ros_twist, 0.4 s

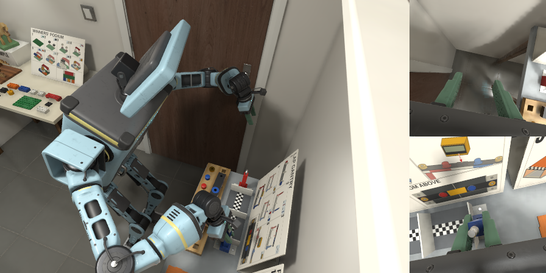R 577 -203 104, 47 0 -88, 0 -100 0, 17. L 526 342 213, 41 8 -91, 1 -100 -8, 52. Base. Camera 581 -594 1030, -20 66 -73, 94 33 4

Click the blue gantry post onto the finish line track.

right_twist: {linear: {x: 0.000, y: 0.000, z: -0.021}, angular: {x: 0.00, y: 0.00, z: 0.00}}
right_gripper: {position: 0.000}
left_twist: {linear: {x: 0.000, y: 0.000, z: 0.000}, angular: {x: 0.00, y: 0.00, z: 0.00}}
left_gripper: {position: 0.052}
cmd_vel: {linear: {x: 0.000, y: 0.000}, angular: {z: 0.000}}
